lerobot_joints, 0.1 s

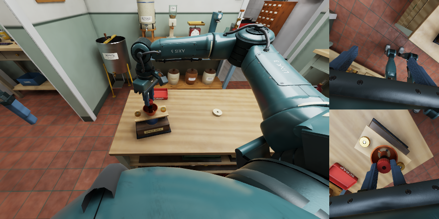R joints 103 31 -100 95 -80 86 -157, 474 -113 207, 0 0 -100, -65 76 0, 28. L joints 121 60 -104 106 -72 98 -135, 421 292 300, 0 0 -100, 0 -100 0, 110. Torso joints 404. Base. Head -23 46. Camera 104 -32 533, 64 -27 -72, -39 -92 0
{"right_j1.pos": 102.6, "right_j2.pos": 30.7, "right_j3.pos": -100.1, "right_j4.pos": 95.2, "right_j5.pos": -79.6, "right_j6.pos": 85.6, "right_j7.pos": -157.4, "right_grip.pos": 26, "left_j1.pos": 120.5, "left_j2.pos": 60.4, "left_j3.pos": -104.3, "left_j4.pos": 106.4, "left_j5.pos": -72.3, "left_j6.pos": 97.8, "left_j7.pos": -134.7, "left_grip.pos": 100, "t1.pos": 403.8, "forward.pos": 0.0, "left.pos": 0.0, "turn_left.pos": 0.0, "pan.pos": -22.8, "tilt.pos": 45.8}

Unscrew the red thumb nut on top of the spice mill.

{"right_j1.pos": 104.9, "right_j2.pos": 30.2, "right_j3.pos": -102.8, "right_j4.pos": 95.1, "right_j5.pos": -77.5, "right_j6.pos": 83.8, "right_j7.pos": -131.0, "right_grip.pos": 35, "left_j1.pos": 120.7, "left_j2.pos": 60.3, "left_j3.pos": -104.2, "left_j4.pos": 106.2, "left_j5.pos": -72.1, "left_j6.pos": 98.1, "left_j7.pos": -134.7, "left_grip.pos": 100, "t1.pos": 401.8, "forward.pos": 0.0, "left.pos": 0.0, "turn_left.pos": 0.0, "pan.pos": -22.7, "tilt.pos": 45.7}
